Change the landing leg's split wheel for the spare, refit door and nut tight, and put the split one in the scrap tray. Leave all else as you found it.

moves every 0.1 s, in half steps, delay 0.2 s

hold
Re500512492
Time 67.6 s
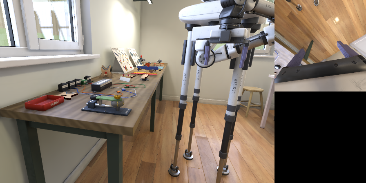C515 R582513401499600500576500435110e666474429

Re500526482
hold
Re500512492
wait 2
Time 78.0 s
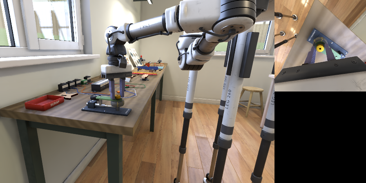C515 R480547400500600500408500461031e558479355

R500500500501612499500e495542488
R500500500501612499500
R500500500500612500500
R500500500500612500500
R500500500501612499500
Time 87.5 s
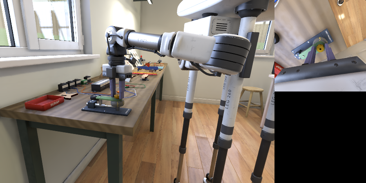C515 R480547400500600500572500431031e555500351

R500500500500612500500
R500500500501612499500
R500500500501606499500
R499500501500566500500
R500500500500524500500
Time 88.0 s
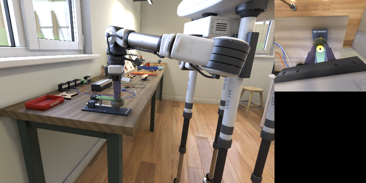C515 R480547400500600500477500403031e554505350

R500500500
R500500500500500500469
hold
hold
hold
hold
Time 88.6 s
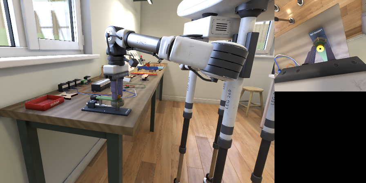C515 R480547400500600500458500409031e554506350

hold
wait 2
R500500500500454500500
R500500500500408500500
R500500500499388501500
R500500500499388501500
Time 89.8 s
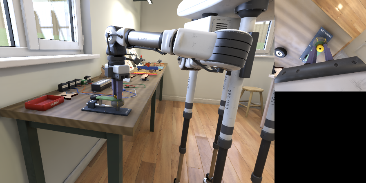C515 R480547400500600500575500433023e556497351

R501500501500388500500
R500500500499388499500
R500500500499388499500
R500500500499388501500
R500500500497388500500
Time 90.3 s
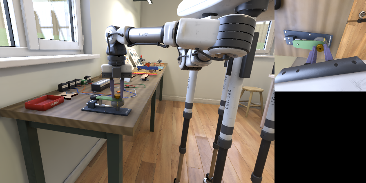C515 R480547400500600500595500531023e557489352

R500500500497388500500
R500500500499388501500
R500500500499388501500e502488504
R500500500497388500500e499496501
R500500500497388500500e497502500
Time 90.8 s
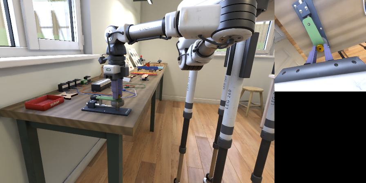C515 R481547400500600501522499598023e558481354

R500500500497388500500e499502499
R499500499497388500500
R499500499497388500500e496498502
R499500499497388500500e500500500
R499500499497388500500e497502500
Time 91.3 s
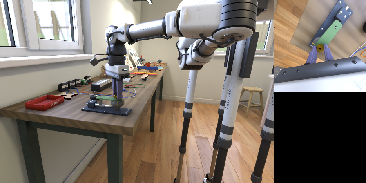C515 R480547400500600501427499568023e558481354

R499500499497388500500e497500500
R499500499499388499500
R500500497499388499500e499466513
R500500497499394499510
R500500497499432499508
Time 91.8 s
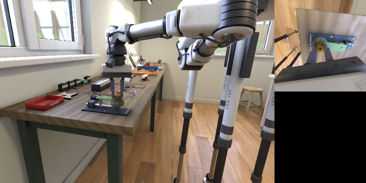C515 R480547400499600501404500471023e559478355

hold
hold
hold
hold
hold
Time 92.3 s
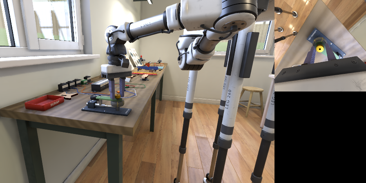C515 R480547400500600500423500436031e559475357

hold
R501500501500546500500
R501500501500592500500e496538486
R500500500500610500500
R499500501501610499500
R499500501501612499500
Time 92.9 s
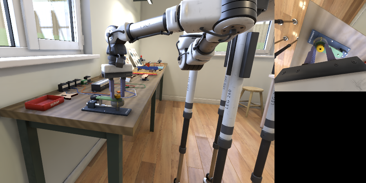C515 R480546400500600500403500474031e558481355

R500500500500612500500
R501502499500612500500e495540490
R500500500501612499500
R499500501501612499500
R500500500500612500500
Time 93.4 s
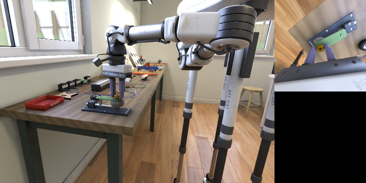C515 R480547400500600500429500570031e557490352

R501500501500612500500
R500500500501612499500
R500502500501612499500e493534496
R500500500503610500500
R500500500501610499500
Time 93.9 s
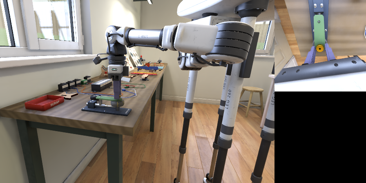C515 R480546400500600500525500597031e555498351

R500500500500612500500e503494500
R500500500500612500500
R501500499501612499500
R500500500501612499500
R500500500501612499500e501486501
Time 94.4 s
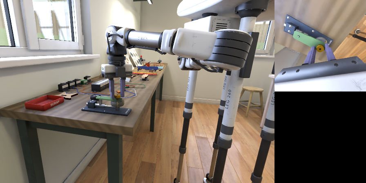C515 R481546400500600500596500528031e555501350

R500500500501612499500e506482500
R500500500500610500500
R500502500501612499500e500514497
R500500500501612499500e501486501
R500498500501612499500
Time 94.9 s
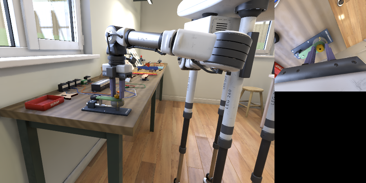C515 R481547400500600500573500432031e555502350

R500500500500612500500
R497502500503612500500
R499500501503604500500
R500500500500564500500
R500500500499524501500
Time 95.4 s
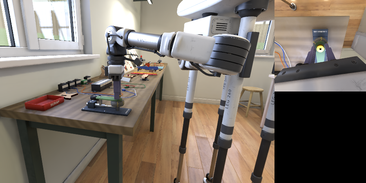C515 R480547400500600501479501402031e554504350

R500500500500504500500
R500500500500500500468
hold
hold
hold
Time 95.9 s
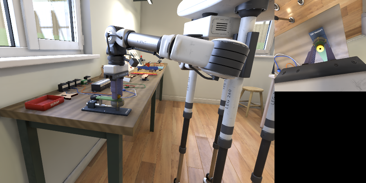C515 R480547400500600500460500408031e554505350

hold
hold
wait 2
R500500500500454500500
R500500500500408500500
R500500500500390500500
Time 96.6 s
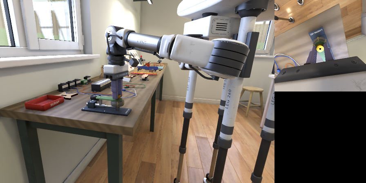C515 R480547400500600500464500407024e554504350

R501500501499388501500
R501500501497388500500
R501500501499388499500
R501500501499388499500
R501498501499388499500
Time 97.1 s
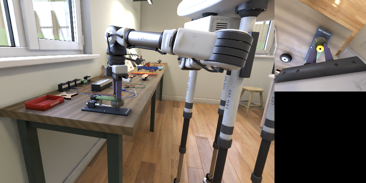C515 R480547400500600500560500420024e556497351

R501498501499388499500
R501500501497388500500
R501498501497388500500e506458508
R501498501500388500500
R501498501500388500500
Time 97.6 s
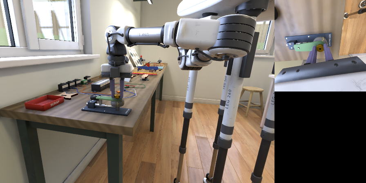C515 R480547400500600500599500512024e557488352

R500498500500388500500
R500498500499388501500
R500498500497388500500e501492501
R500498500497390500500
R500498500497390500500e497500500
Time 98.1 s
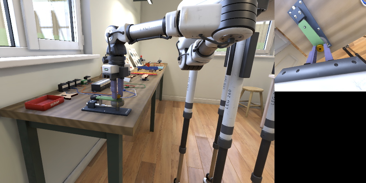C515 R481547400500600500540500592024e558481354

R500498500497388500500e497500500
R500498500497388500500e499494501
R500498500497388500500e497500500
R500498500497388500500
R500498500497388500500e494504500
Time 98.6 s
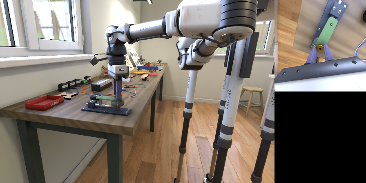C515 R480546400500600501442499581024e558481354

R500498500497388500500e494504500
R500498500499388499500e497492503
R500498500499388499500e500496500
R501498499499388499500
R501498499499396499510e500476508
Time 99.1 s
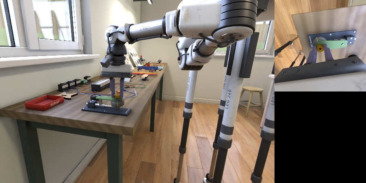C515 R480546400500600500400500491024e558481354

R501498499499434499508
hold
R500502500500496500500
hold
R500500500
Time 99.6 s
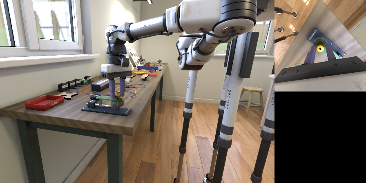C515 R480546400500600500423500436034e559478356

hold
hold
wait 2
R500500500500544500500
R500500500500588500500
R500500500501604499500
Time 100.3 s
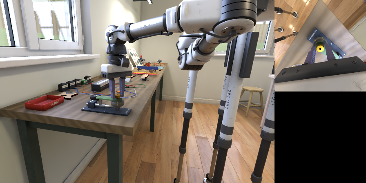C515 R480546400500600500416500445032e559479355

R499500501501604499500e492540488
R499500501500606500500
R500502500500606500500
R500500500500604500500
R500500500501604499500
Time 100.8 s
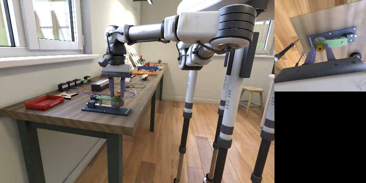C515 R480546400500600500408500539032e557488352

R501500501501606499500
R500500500500606500500e495536493
R500500500500606500500
R500502500501606499500
R500500500501604499500
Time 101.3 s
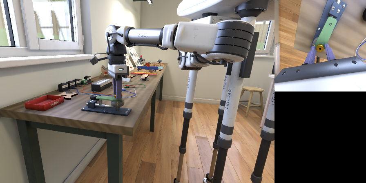C515 R480546400500600500481500598032e556496351

R500500500501604499500
R500500500501606499500
R500500500501606499500e503492500
R500500500501604501500
R500500500501604501500
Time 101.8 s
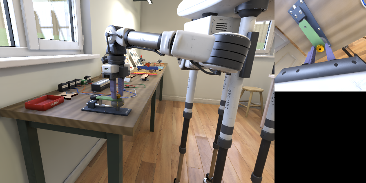C515 R480546400500600500571500571032e555500351

R500500500501606499500e499508499
R500500500501606499500e501486501
R500500500500606500500
R501500499500604500500
R500500500501604499500e499510499
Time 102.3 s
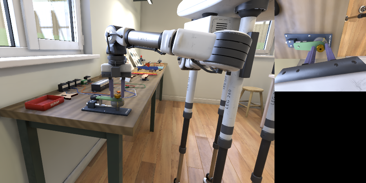C515 R480546400500600500598500481032e555500351

R500500500501598499500e504480501
R500500500500562500500
R500500500500524500500
hold
R500500500500500500468
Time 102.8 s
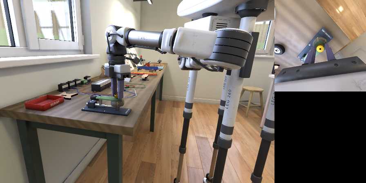C515 R481546400500600500565500424032e555499351

hold
hold
hold
hold
hold
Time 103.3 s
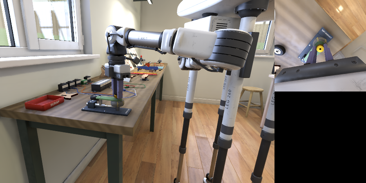C515 R481546400500600500565500424024e555499351

R500500500500456500500
R500498500500412500500
R500498500499396501500
R500498500499396501500
R500498500500394500500
R500498500500394500500
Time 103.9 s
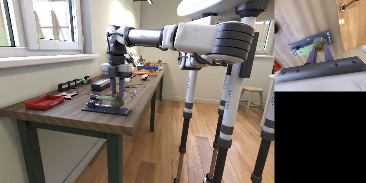C515 R481546400500600500599500484024e556494351

R500498500499394501500
R500498500499396501500
R500500500500396500500e508460510
R500500500500394500500
R501498499499394501500
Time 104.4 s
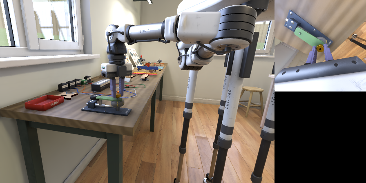C515 R480546400500600500568500573024e558485353

R500498500499394501500e501494501
R500500500500394500500e499504499
R500500500500396500500e497494503
R500500500499396499500e500504497
R500498500500394500500
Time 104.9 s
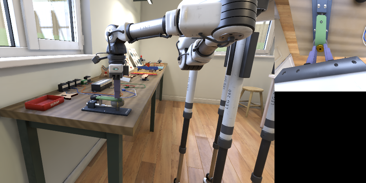C515 R480546400500600500477500597024e558480355

R500500500500394500500e500508497
R500500500497396500500e500504497
R500500500497396500500e499496501
R500500500499394501500e500504500
R500500500500394500500
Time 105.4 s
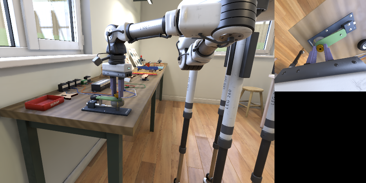C515 R480546400500600500407500536024e558480355

R500500500500394500500e502478507
R500498500499394501500
R500498500499402501500e503478508
R501500499500440500500
R500500500500478500500
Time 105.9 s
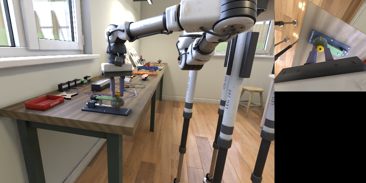C515 R480545400500600500418500443024e559476356

R500500500
hold
R500498500
R500488500
R501478501500504500500
R508476510501522499500e503506497
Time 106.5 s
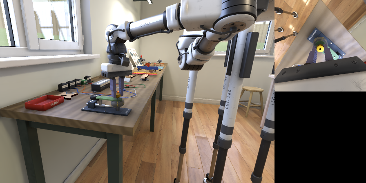C515 R480545400500600500423500436024e559475357

R514480518501544499500
R518488525500566500500
R521496527500578500500
R523502529501584499500
R523506529501586499500
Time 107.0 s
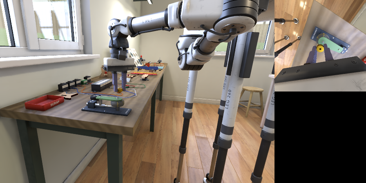C515 R484540404500600500405500469024e560478355

R520508529500586500500e491542486
R521512527500584500500e489542488
R520518526501584499500
R517522523501584499500
R515526519503584500500
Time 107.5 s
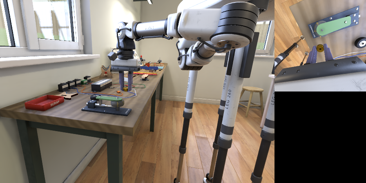C515 R490543412500600500411500546024e557488352

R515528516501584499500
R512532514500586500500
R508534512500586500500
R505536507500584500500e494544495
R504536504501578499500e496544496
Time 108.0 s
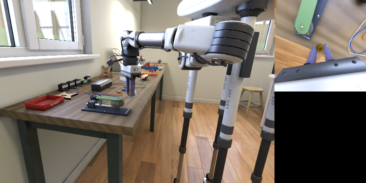C515 R493550416500600500470500596023e555498351

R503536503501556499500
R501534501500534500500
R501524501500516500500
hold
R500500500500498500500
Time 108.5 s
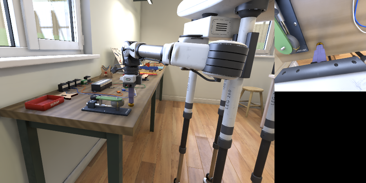C515 R494559417500600500523500597000e554506350

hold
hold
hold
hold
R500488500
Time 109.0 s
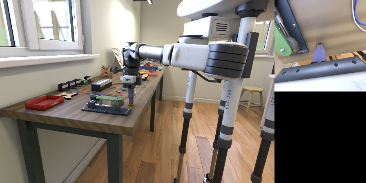C515 R494559417500600500522500597000e554506350

R500472500500500500540
R497450497500500500540
R490434493500500500540
R472434483500500500540
R453448471501500499531
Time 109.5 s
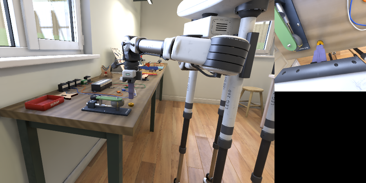C515 R493549417500600500522500597013e554501351

R434470459
R424488450499500499500
R427502453
R439514461
R459526474
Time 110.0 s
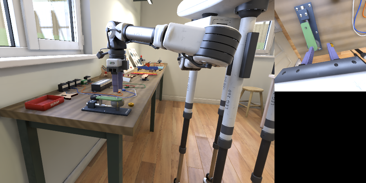C515 R476542406501600500522500597044e547497352

R477534487e491526498
R491532495
R499524499
R501512501
hold
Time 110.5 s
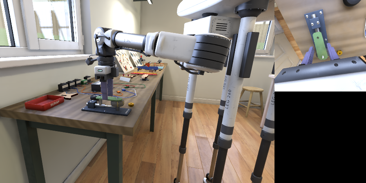C515 R470549402501600500522500597044e544502352

R500500500
R500500500500502500460
R500500500500502500460
R500500500500500500460
R500500500500500500460
R500500500500500500490
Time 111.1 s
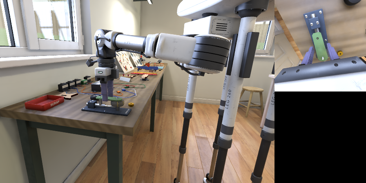C515 R470549402500600500523500597034e544502352

R500500500500500500490
R500500500500500500490
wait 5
R500490500
R500478500
R500468500
R499466504
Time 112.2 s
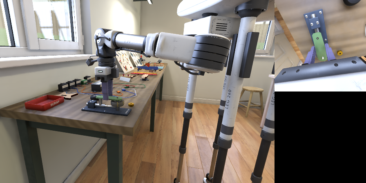C515 R470547402500600500523500597032e544501352

R501470523
R504480544
R505500566
R504520579
R505546569
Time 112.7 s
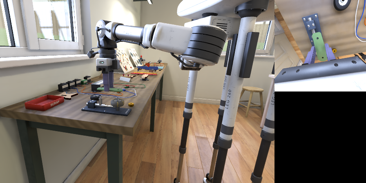C515 R471541411500600500523500597032e539496354

R504562549
R501564528
R501556514
R500546506
R500536500
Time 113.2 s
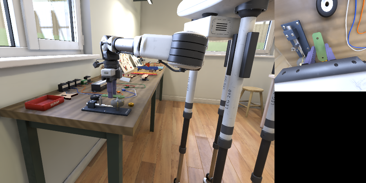C515 R472556423501600500523500597032e532502356

R500526500
R500518500
R500510500
hold
hold
